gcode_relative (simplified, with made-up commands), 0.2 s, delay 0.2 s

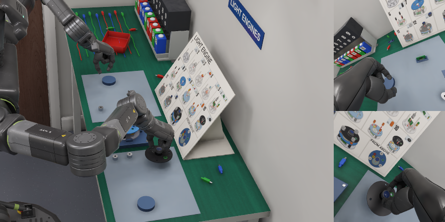R 560 -192 71, 0 0 -100, 100 -3 0, 10, tips 16 28 124, 16 62 125, 7 45 63, -10 42 56, -22 42 51. L 442 246 112, 0 0 -100, -94 -35 0, 11, tips 15 -28 124, 15 -66 125, 6 -43 74, -10 -40 66, -21 -39 59. Base. Camera 163 -1469 1246, 24 76 -60, 97 -25 8

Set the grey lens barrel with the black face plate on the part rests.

T1 G91 G1 X2.7 Y-4.9 Z-13.3 A0.0 B0.0 C0.0 S0.0
